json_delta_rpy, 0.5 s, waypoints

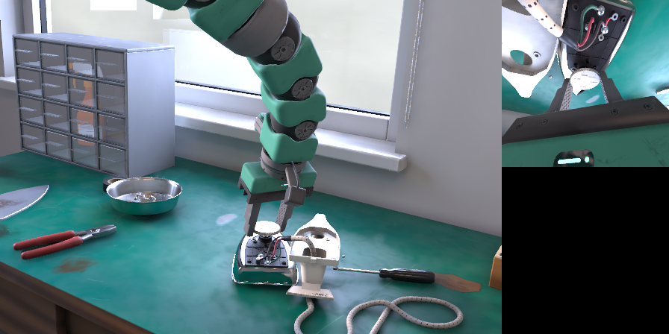R 665 -136 61, 18 29 -94, -86 52 -1, 48. Camera -94 -589 434, 80 52 -29, 55 -83 5

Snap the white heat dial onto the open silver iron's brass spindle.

{"arm": {"position": {"x": -0.2, "y": -0.7, "z": -3.4}, "rotation": {"roll": -0.1, "pitch": 0.1, "yaw": 0.0}, "grip": 0.33}}
